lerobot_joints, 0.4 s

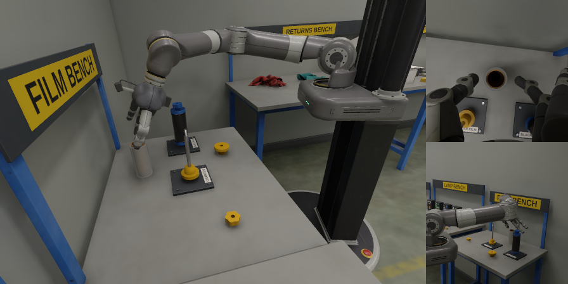R joints 21 81 90 86 -123 84 111, 746 285 151, 41 17 -90, 39 -92 0, 73, tips 0 -49 176, 30 122 159, 0 47 178, -30 122 159. Torso joints 746. Base. Camera 428 913 462, 10 -88 -47, -99 -9 -5
{"j1.pos": 21.2, "j2.pos": 80.9, "j3.pos": 89.5, "j4.pos": 86.0, "j5.pos": -123.4, "j6.pos": 84.4, "j7.pos": 110.7, "grip.pos": 48, "thumb_x.pos": 0.0, "thumb_y.pos": -49.4, "thumb_z.pos": 175.6, "index_x.pos": 30.3, "index_y.pos": 122.2, "index_z.pos": 159.3, "middle_x.pos": 0.0, "middle_y.pos": 47.2, "middle_z.pos": 178.2, "ring_x.pos": -30.3, "ring_y.pos": 122.2, "ring_z.pos": 159.3, "t1.pos": 745.6, "forward.pos": 0.0, "left.pos": 0.0, "turn_left.pos": 0.0}

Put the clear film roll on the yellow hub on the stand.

{"j1.pos": 21.1, "j2.pos": 82.8, "j3.pos": 87.7, "j4.pos": 86.5, "j5.pos": -124.8, "j6.pos": 82.1, "j7.pos": 112.7, "grip.pos": 45, "thumb_x.pos": 0.0, "thumb_y.pos": -45.4, "thumb_z.pos": 175.6, "index_x.pos": 30.3, "index_y.pos": 125.2, "index_z.pos": 157.3, "middle_x.pos": 0.0, "middle_y.pos": 43.2, "middle_z.pos": 178.2, "ring_x.pos": -30.3, "ring_y.pos": 125.2, "ring_z.pos": 157.3, "t1.pos": 745.6, "forward.pos": 0.2, "left.pos": 0.0, "turn_left.pos": 0.0}
